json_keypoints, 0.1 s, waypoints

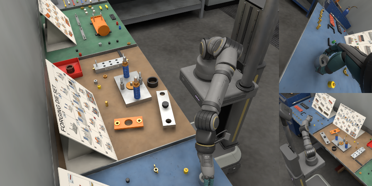R 383 532 23, 0 0 -100, 42 91 0, 45, tips 13 10 105, 20 69 105, 5 67 105. Base. Camera 692 847 825, -20 -70 -69, -94 33 -5
{"arm": {"points": [383.5, 532.1, 142.9, 369.2, 502.5, 23.0, 396.8, 561.6, 22.8], "thumb": [13.2, 9.9, 104.8], "index": [19.8, 68.6, 105.5], "middle": [5.4, 66.8, 105.4]}, "base": [0.0, 0.0, 0.000]}

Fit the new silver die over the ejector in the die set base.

{"arm": {"points": [383.4, 531.7, 143.7, 370.6, 505.3, 23.8, 395.3, 558.0, 23.7], "thumb": [13.1, 11.7, 104.8], "index": [19.8, 63.5, 105.5], "middle": [5.4, 61.8, 105.4]}, "base": [-0.5, -0.2, 0.000]}
